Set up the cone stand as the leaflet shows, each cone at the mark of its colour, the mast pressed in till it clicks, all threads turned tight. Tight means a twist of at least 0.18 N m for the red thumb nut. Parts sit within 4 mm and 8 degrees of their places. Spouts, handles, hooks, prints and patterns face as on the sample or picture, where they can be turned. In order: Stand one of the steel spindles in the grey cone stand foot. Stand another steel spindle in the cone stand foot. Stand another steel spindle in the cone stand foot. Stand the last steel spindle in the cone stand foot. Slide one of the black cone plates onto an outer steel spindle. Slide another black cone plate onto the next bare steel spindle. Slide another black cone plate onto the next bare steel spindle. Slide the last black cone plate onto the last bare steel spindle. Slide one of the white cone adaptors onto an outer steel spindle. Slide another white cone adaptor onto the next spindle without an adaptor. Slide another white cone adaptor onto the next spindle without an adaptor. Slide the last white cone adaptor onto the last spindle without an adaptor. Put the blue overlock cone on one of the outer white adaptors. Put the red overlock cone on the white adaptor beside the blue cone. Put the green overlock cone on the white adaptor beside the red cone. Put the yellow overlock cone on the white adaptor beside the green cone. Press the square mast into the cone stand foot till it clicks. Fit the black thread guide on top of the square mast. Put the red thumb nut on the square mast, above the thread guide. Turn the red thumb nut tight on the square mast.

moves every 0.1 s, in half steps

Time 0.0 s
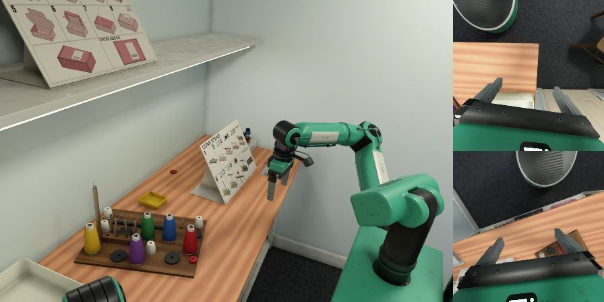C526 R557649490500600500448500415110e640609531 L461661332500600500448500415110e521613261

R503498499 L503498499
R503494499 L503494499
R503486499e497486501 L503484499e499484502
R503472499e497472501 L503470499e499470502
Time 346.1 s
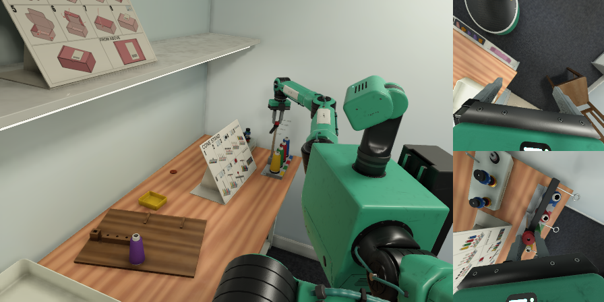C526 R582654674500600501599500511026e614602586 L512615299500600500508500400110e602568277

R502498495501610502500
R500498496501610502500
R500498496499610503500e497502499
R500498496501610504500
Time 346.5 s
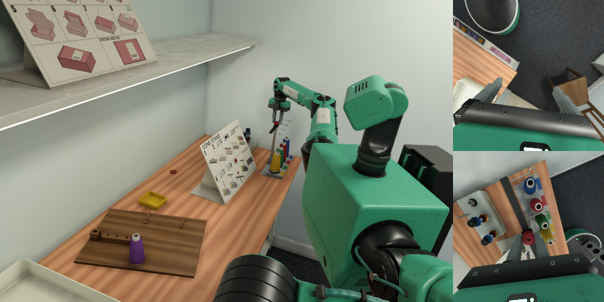C526 R583654674501600500577499436026e613602586 L512615299500600500508500400110e602568277

R500498496501612504500
R499498496501610504500
R499498496501612502500e499500498
R499498496503612501500
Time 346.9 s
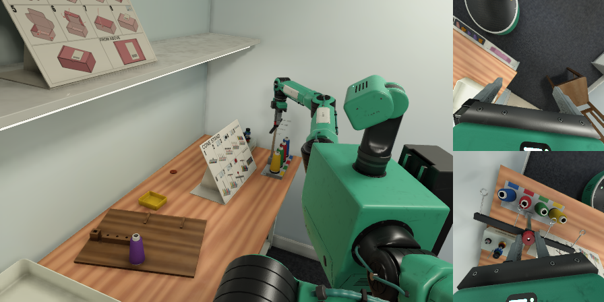C526 R583654673500600500507500400026e613601586 L512615299500600500508500400110e602568277

R499498498503610501500
R499498498503602503500
R499498498503566501500
hold
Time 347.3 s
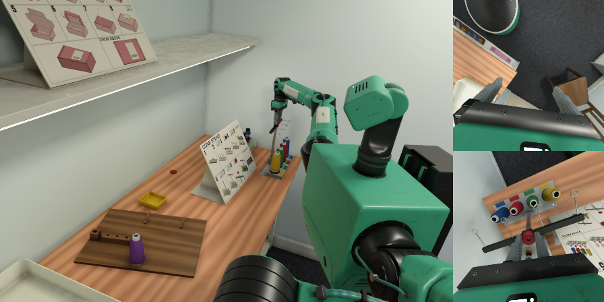C526 R583654673500600500442500418026e613600586 L512615299500600500508500400110e602568277

hold
hold
R499498498500500500511
hold
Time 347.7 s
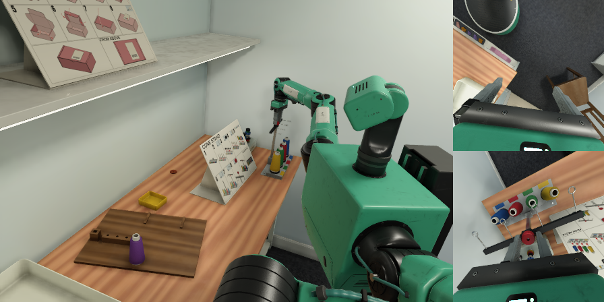C526 R582654673500600500441500420032e613600586 L512615299500600500508500400110e602568277

hold
hold
R504496499502474499500e506508500
R504496499500432500500
